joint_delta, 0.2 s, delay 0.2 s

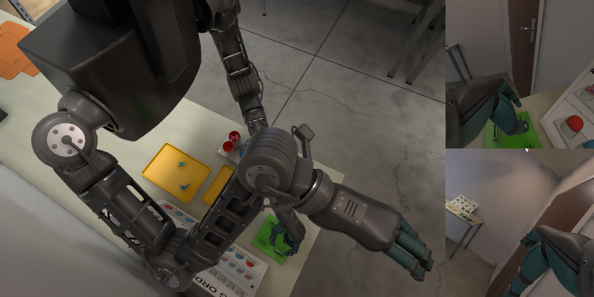R joints 48 13 -26 121 3 -98 30, 587 -119 521, 50 1 -87, 87 0 50, 96, tips 15 -12 123, 21 106 124, 4 106 125, -13 107 122. L joints 13 4 -46 88 5 -47 56, 479 -123 65, -4 -53 -85, -100 6 0, 20, tips 15 -22 124, 15 -71 125, 6 -43 74, -10 -40 66. Torso joints 468. Base. Camera 454 -290 995, -29 35 -89, 84 53 -7

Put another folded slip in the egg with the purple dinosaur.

Rt500500500 L503492501481498520502499t500500500i500500500m500500500r500500500 B500500500
